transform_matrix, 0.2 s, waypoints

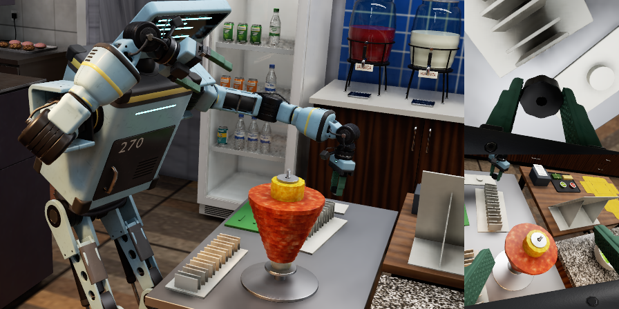R 451 -113 588, 36 80 -49, 81 -1 58, 110. L 477 600 101, -6 -8 -99, -79 62 -1, 41. Base. Camera 1389 -1296 869, -56 77 -30, 80 60 5
right matrix: -0.457 0.814 0.358 0.451 0.603 -0.013 0.798 -0.113 0.654 0.580 -0.485 0.588; gripper: 0.110
left matrix: -0.613 -0.788 -0.057 0.477 -0.784 0.615 -0.082 0.600 0.100 -0.005 -0.995 0.101; gripper: 0.041
base: 0.000 0.000 0.000

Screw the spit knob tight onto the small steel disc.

left matrix: -0.527 -0.844 -0.100 0.488 -0.829 0.537 -0.157 0.545 0.186 0.001 -0.983 0.134; gripper: 0.031
